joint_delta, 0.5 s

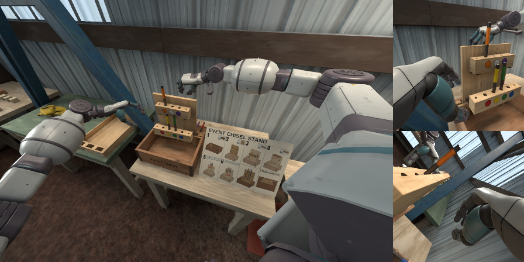R joints 92 70 -87 96 91 -21 -31, 805 -389 343, 55 0 -84, 59 71 39, 18, tips 21 39 153, 30 77 155, 5 77 155. L joints 73 19 -56 59 114 -60 -34, 809 -77 259, -30 -56 -77, -53 77 -36, 69, tips 21 -13 153, 30 -102 154, 6 -103 154. Torso joints 550. Base. Head -32 44. Camera 122 -43 734, 61 -38 -69, -53 -85 0

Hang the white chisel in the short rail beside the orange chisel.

R382443550331788439247499t500500500 L499499500498501499499501t500500500i500500500m500499500 B500500500
